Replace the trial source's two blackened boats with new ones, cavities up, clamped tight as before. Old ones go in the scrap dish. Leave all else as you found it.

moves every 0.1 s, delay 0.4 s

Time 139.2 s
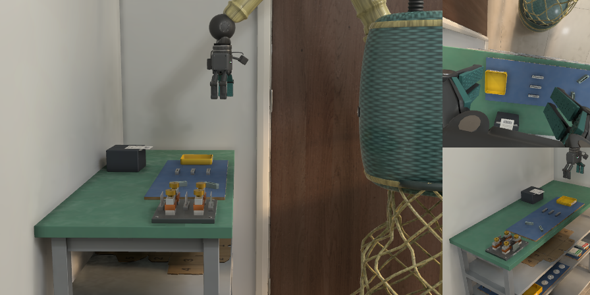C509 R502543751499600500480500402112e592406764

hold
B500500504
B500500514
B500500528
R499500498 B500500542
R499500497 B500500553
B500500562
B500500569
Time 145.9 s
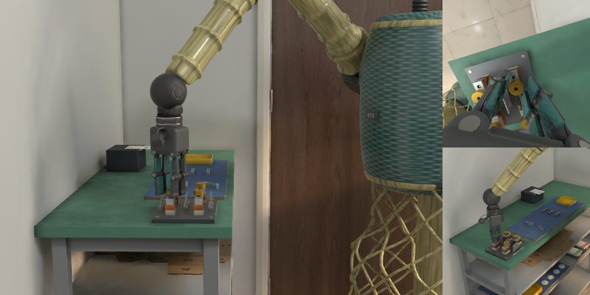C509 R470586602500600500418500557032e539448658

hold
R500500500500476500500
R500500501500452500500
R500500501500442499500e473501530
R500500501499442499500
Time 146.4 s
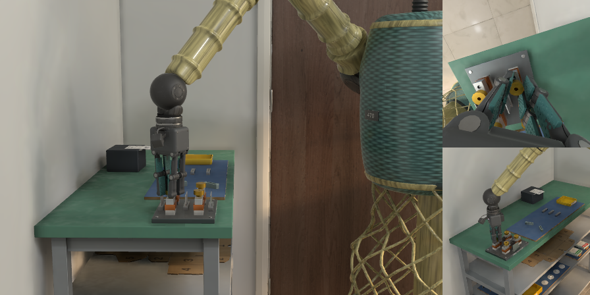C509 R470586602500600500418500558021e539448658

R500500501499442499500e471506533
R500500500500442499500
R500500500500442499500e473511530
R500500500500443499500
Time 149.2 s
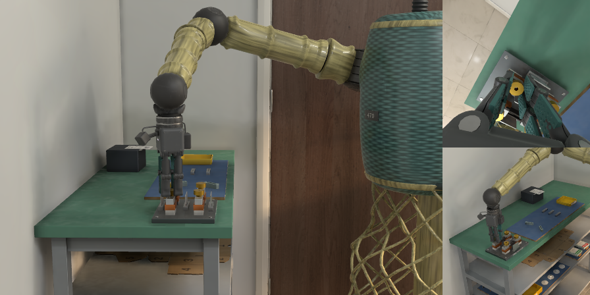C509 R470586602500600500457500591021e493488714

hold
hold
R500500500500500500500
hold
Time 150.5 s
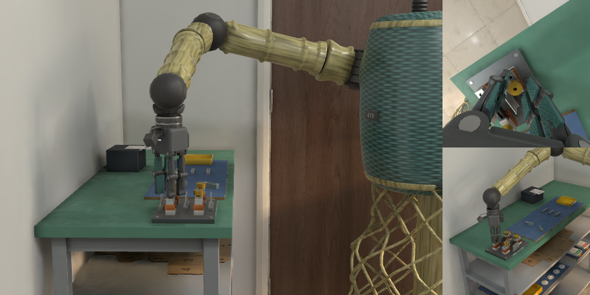C509 R469586602500600500435500576033e492491715

R501487501500550500500e505483498
R501488501500553500500e506481497
R500491503501553500500e506482497
R500496506501553500500e506483499
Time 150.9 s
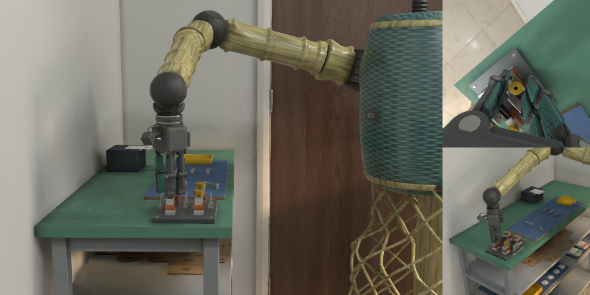C509 R470584602500600500459500591033e493488714

R500499508500553500500e506483500
R500499508500553501500e507482500
R501499508500554500500e507481498
R501500508501554500500e508481497
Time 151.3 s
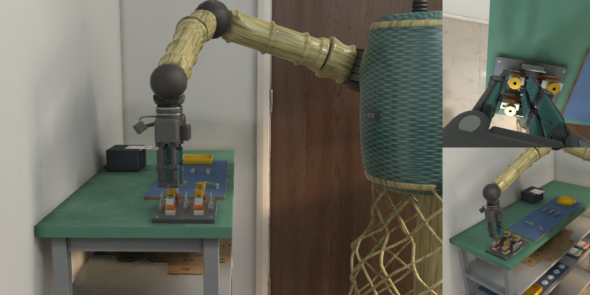C509 R470580604500600500536500593033e495480713

R500500509501555500500e510479495
R500500509500556500500e511478494
R500499509500556500500e512477494
R501499509501555500500e513478492
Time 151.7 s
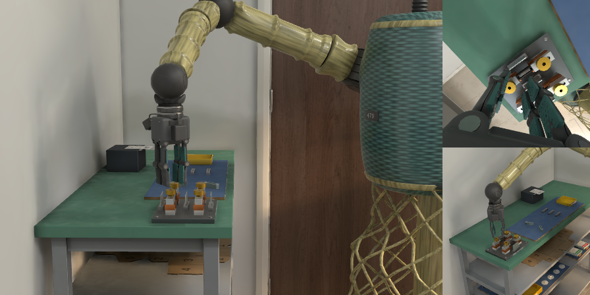C509 R470580607500600500592500539033e498472713

R501499508501555500500e514478490
R500499508501556501500e515477488
R500500509501558501500e517477486
R501500509500558500500
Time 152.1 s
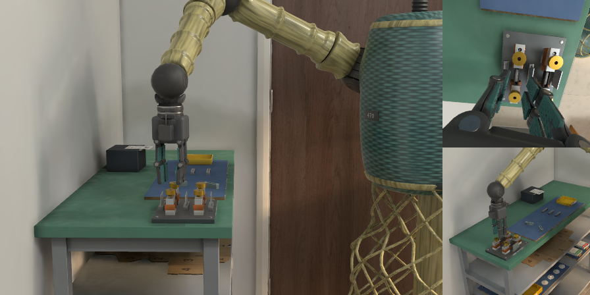C509 R470580611500600500591500459033e504462710

R501499509500558500500
R500499509501559500500e522478479
R501499508501559500500e522480478
R501500509501558500500e523481477
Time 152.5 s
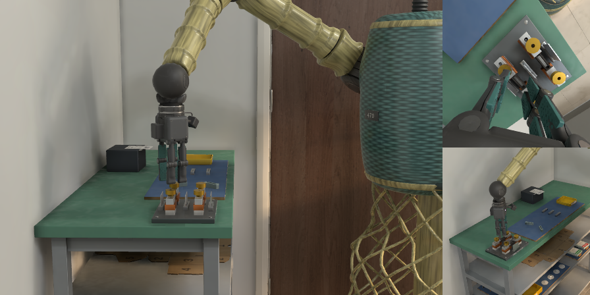C509 R470581615500600500529500404033e511452704

R500499509500558501500e525482475
R501500508500558501500e525485474
R501501508501558500500e525488472
R500505506501558500500e523494468
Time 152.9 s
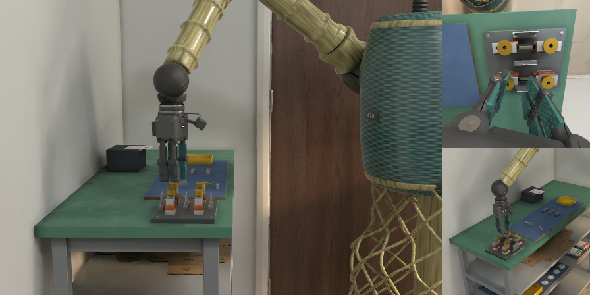C509 R470580619500600500445500417033e520443694

R500509502501556500500
R500511500500551500500
R500509499500544501500
R500507500500533501500e512504479
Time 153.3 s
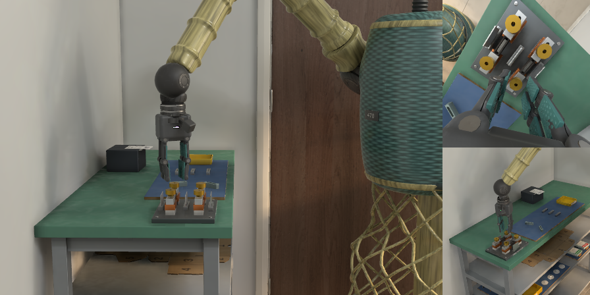C509 R471581622500600500401500488033e530438682

R501505500500523500481e507503487
R500503500500513500500e504502492
R500501500501505500500
hold
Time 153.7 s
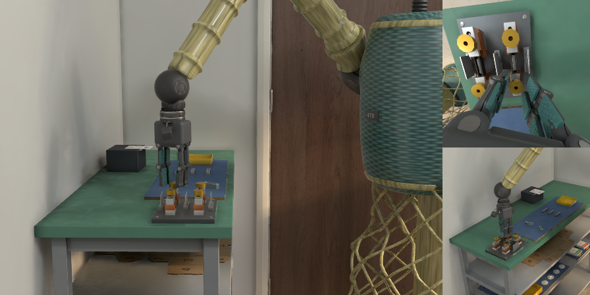C509 R470585622500600500414500551033e537440670

R501500500500500500500
hold
hold
R501500500500475500500
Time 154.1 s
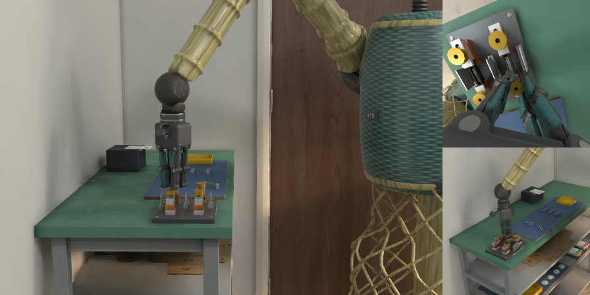C509 R470586622500600500421500561021e539440667

R501500500500451500500e478500529
R500500500499441499500
R500500500499441499500
R501500500499441499500e472507536
